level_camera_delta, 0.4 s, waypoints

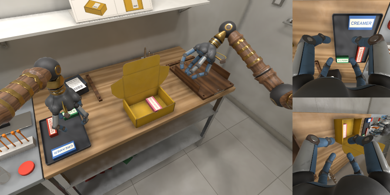R 252 563 756, -62 70 -35, -78 -50 37, 64, tips 0 -42 179, 42 0 179, 0 42 179, -42 0 178. L -328 642 478, 1 100 0, -27 0 -96, 96, tips 0 58 179, 58 0 179, 0 -58 179, -57 0 179. Base. Camera 1607, 2 72 70, 100 -3 0

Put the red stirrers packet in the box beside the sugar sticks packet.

R500500500500500500501t500499500i500500500m500500500r500500500 L408509509500500501500t500500500i500500500m501500500r500500500 B500500500
